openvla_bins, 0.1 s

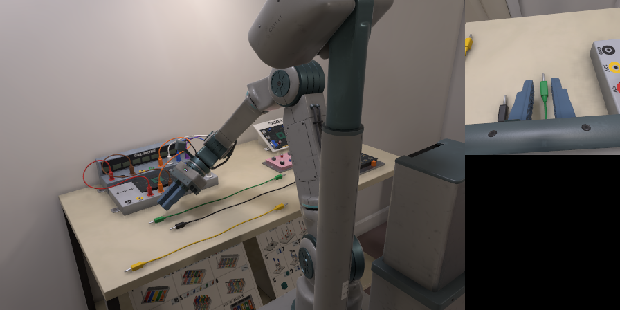R -188 134 1047, -66 73 -18, -55 -30 78, 22. Base. Camera 570, -5 -92 -39

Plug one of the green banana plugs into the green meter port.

126 135 129 128 128 128 51 128 128 128
